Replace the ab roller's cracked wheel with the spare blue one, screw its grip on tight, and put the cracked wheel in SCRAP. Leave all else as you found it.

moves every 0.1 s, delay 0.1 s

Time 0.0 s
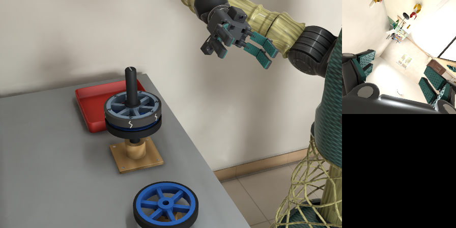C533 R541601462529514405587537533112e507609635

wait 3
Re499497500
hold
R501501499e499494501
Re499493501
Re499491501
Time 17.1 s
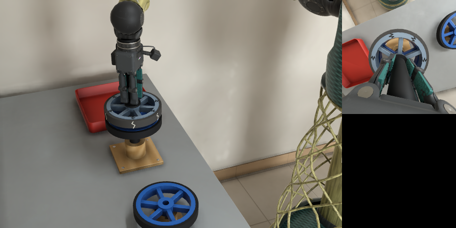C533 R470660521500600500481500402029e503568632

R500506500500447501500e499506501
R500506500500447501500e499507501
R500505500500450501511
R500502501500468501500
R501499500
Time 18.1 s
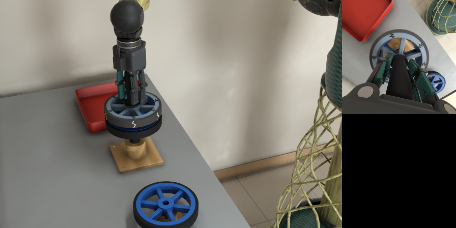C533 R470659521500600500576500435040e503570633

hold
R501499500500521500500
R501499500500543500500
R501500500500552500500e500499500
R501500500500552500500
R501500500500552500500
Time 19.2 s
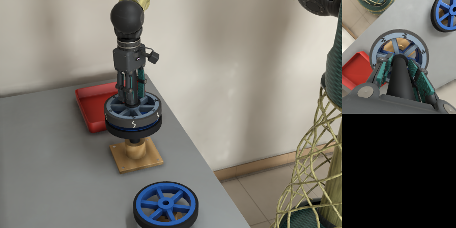C533 R470660522500600500443500418040e503567632

R501500499500551500500e500497499
R500500499500551500500
R500500500500552500500
R501499500500553500500e501496499
R501499500500552500500
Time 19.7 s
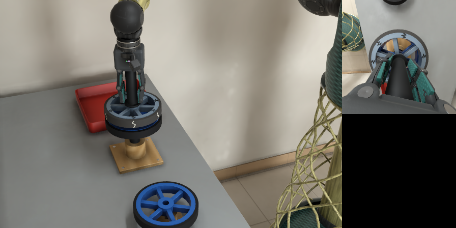C533 R470659522500600500401500510040e503564631

R501500500500552500500
R500499499500552500500e500496498
R501499499500551500500e501491497
R501500500500551500500
R501499500500552500500
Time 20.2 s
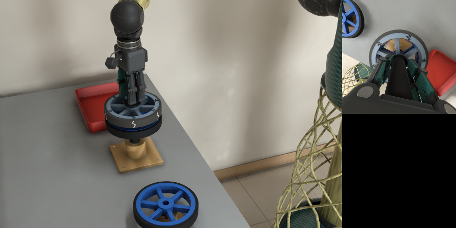C533 R470659522500600500452500588040e504561630

R501499499500552500500
R500499499500552500500e502490497
R500501500500548500500
R501504500500531500500
R501505499500508500478
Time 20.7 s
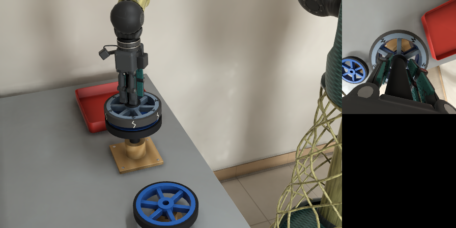C533 R470660522500600500540500592040e505554626

R501506500500480500500e498509503
R500506501500459500500e497515505
R500506501500450500500e497520509
R500506501501447500500e496518505
R500506500501446501500e497513504
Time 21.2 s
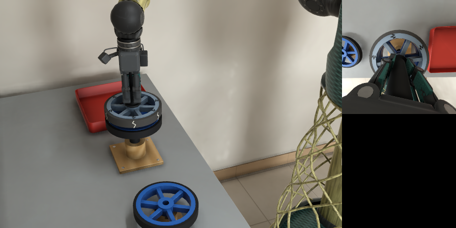C533 R470660522500600499487501599028e504558628

R500506500500446501500e498509502
R500506501500447501500e499508502
R500506501500447501500e499509503
R500506500500447501500e499509503
R500506500500446501500e499507502
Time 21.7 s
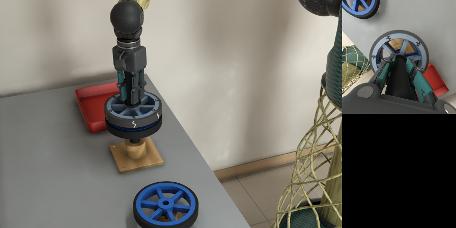C533 R471660522501600500411501545027e503563630

R500506500500446501500e499507503
R500506500500447501500e499508503
R500506500499447501500e500508505
R500506500499447501500e500508504
R500506500499447501500e500508505
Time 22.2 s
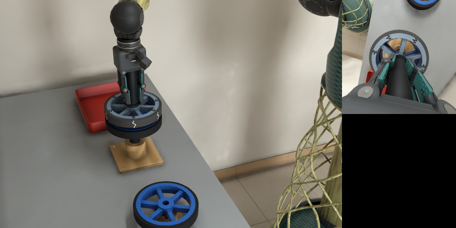C533 R471660522501600501413501452027e503565631

R500506500499447501500e500508505
R500506500499446500500e500508505
R500506500499446500500e500508504
R500506500499447500500e500508504
R500506500499447500500e500508504
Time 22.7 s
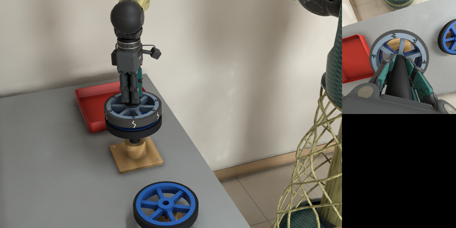C533 R471660522500600501481501402027e503567631

R500506500499447500500e500508504
R500506500499446500500
R500505500499450500512
R500502500499468500500
R500498500
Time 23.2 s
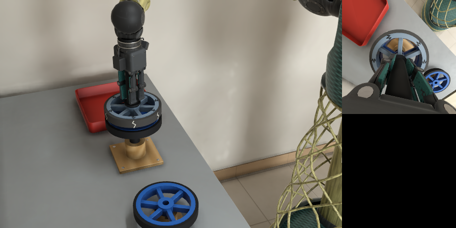C533 R471660521500600501573501431033e503569632

hold
R501498500500499500500
hold
hold
hold
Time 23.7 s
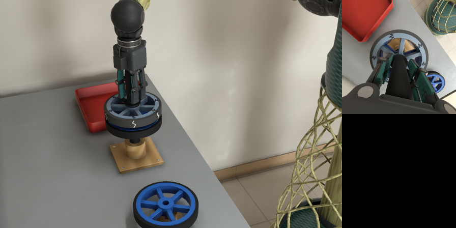C533 R470659522500600500576500435040e503569633

hold
R500500500500521500500e500501501
R501500499500543500500
R501500499500552500500
R501499499500552500500e500498499
R500499500500552500500
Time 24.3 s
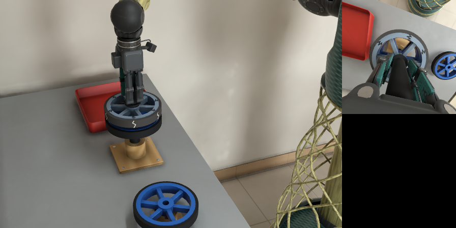C533 R470659521500600500526500403040e503568632

R500500500500552500500
R501499500499551500500e501497500
R501499499500551500500
R501499500500552500500e500497498
R501500499500552500500
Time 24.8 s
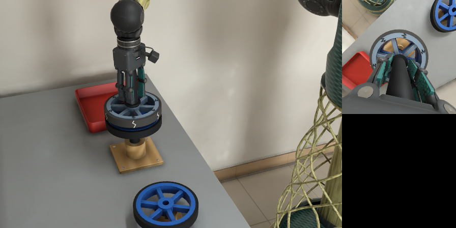C533 R470659522500600500435500424040e503566632

R501500500500551500500
R500499500500552500500e501495500
R500499500500552500500
R501500500500552500500e500497498
R501500499500551500500
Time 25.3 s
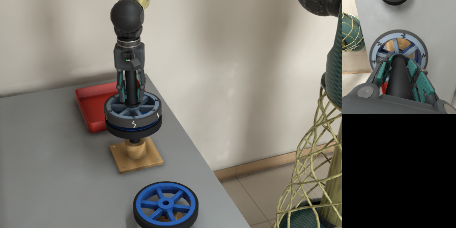C533 R470659522500600500401500511040e503564631

R501500499500552500500e501494499
R501499499500552500500
R501499500500551500500
R500499500500552500500
R500500500500552500500
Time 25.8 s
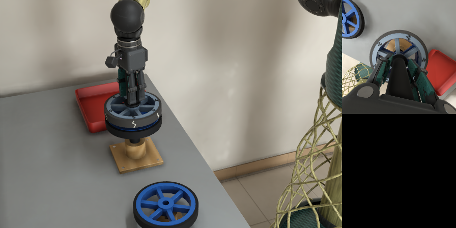C533 R470659522500600500452500588040e504560629

R500499499499551500500
R501499499499551500500e502491496
R501500500500548500500
R501504500500530500500e499497495
R501507499500508500478
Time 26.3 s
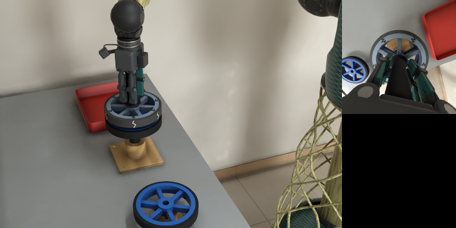C533 R470659522500600500540500592040e505553626

R501506500500480500500
R500506501500459500500e498510503
R500506500500449500500e497518507
R500506500501447500500e496521508
R500506501501447500500e497516506
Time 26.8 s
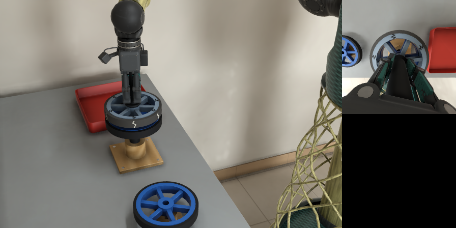C533 R470659521500600500486500599028e504557628

R500506501500447500500e498512504
R500506500500447500500e498509502
R500506500500447500500e498508501
R500506500500447501500e499508502
R501506501500447501500e499508503
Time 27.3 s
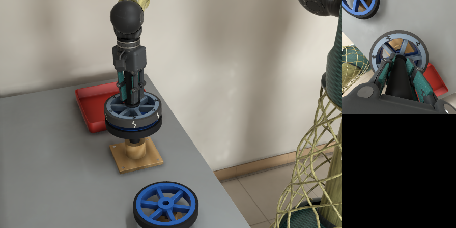C533 R470659521501600500411500545027e503562630

R501506501500447501500e499508503
R500506500500447501500e499507502
R500506500500447500500e499507502
R500506501500447500500e499508503
R500506501500446501500e499508503
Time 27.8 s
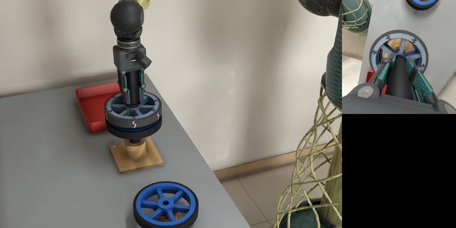C533 R471659521500600500412501452027e503565631

R500506501500447501500e499507501
R500506500500447501500e500505503
R500506500500447500500e499506501
R499506500500447500500e499507502
R500506501499447500500
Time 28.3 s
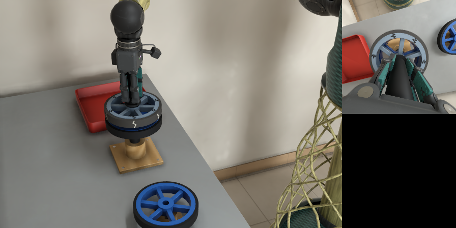C533 R471659521500600501490501400027e503567631

R500506501499447500500
R500506500500447501500
R500505500500450500513e499508502
R500502500499468500500e500508503
R500499501
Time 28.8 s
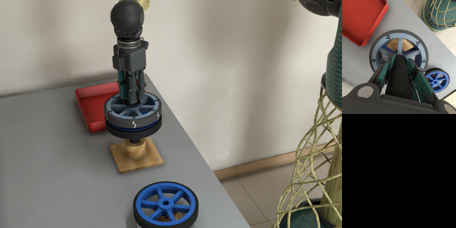C533 R471659521501600500573500431039e503569632

R501498501500497501500
R501498500
hold
hold
hold
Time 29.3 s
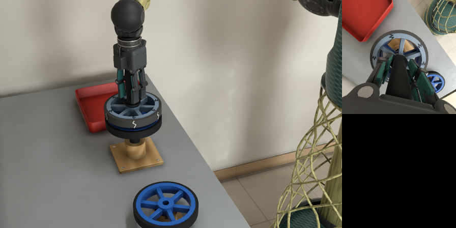C533 R471659522500600500576500435040e503570633

hold
R501500499500521500500
R501499499500543500500
R500499499500551500500e500498500
R500499500500551500500
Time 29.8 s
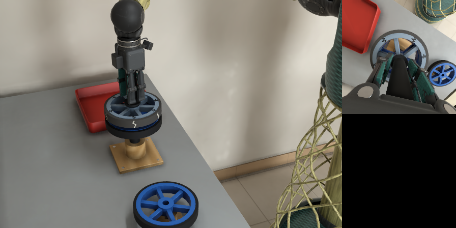C533 R470659522500600500544500410040e503568632

R501500500499552500500
R501500499499552500500
R501499500500552500500e500498498
R501499499500552500500
R501500500500552499500
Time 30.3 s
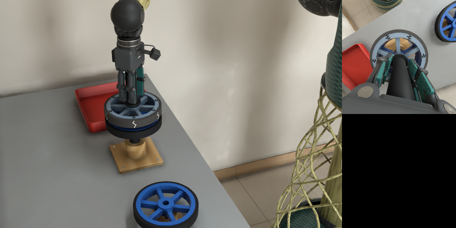C533 R470659522500600500451500413040e503567632

R500500500500552499500e500495498
R500499499500552500500
R501499499500552500500e501496500
R501499500500552500500
R501500500500552500500e501495499
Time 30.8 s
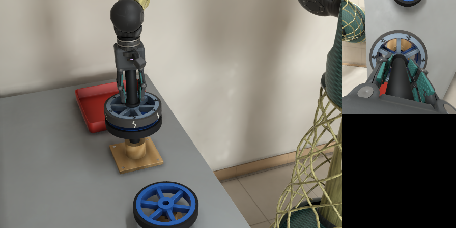C533 R470659522500600500400500491040e503564631

R501500499500552500500
R501500499500552500500e500494497
R500499500500552500500e502486495
R501499500500551500500
R501499500500552500500e502488494
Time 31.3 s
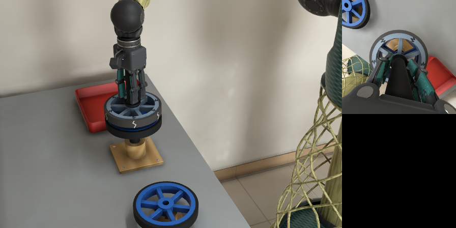C533 R470659522500600500436500577040e504560629

R501499499500552500500
R500500500500552499500e501492496
R500500500500552499500
R501500499500549500500e501491496
R501503499500530501500
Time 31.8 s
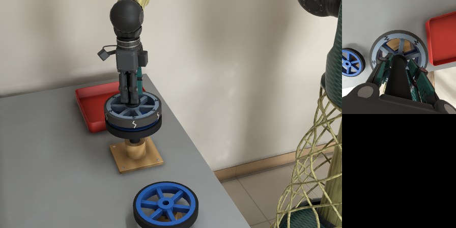C533 R470659522501600500518500598040e505554626

R501507500500507500478
R500506500500480500500
R500506500500459500500e498511504
R500506501500449500500e497516505
R500506501500447500500e497520509
